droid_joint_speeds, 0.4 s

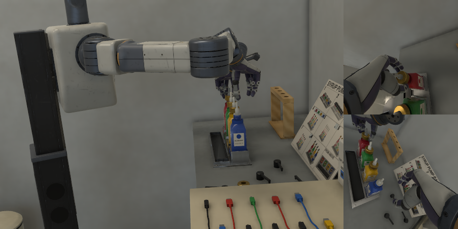R joints 88 55 -88 113 64 -63 45, 561 -180 272, 0 0 -100, 94 33 0, 49, tips 15 15 124, 24 79 125, 6 79 125, -10 40 66, -21 39 59. L joints 77 2 -77 44 44 -113 127, 670 136 192, 0 0 -100, 5 -100 0, 46, tips 15 -16 124, 23 -78 125, 6 -77 125, -10 -40 66, -21 -39 60. Torso joints 729. Base. Camera -142 -1372 587, 32 91 -26, 93 -36 -9

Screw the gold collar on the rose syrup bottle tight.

[0.00, 0.00, 0.00, -0.01, 0.00, 0.00, -0.01, 0.49, 0.000, 0.000, 0.000, 0.000, 0.000, 0.000, 0.000, 0.000, 0.000, 0.000, 0.000, 0.000, 0.000, 0.000, 0.000, 0.01, -0.06, 0.02, -0.14, 0.00, -0.01, 0.06, 0.51, 0.000, 0.000, 0.000, 0.000, 0.000, 0.000, 0.000, 0.000, 0.000, 0.000, 0.000, 0.000, 0.000, 0.000, 0.000, 0.000, 0.000, 0.000, 0.000]
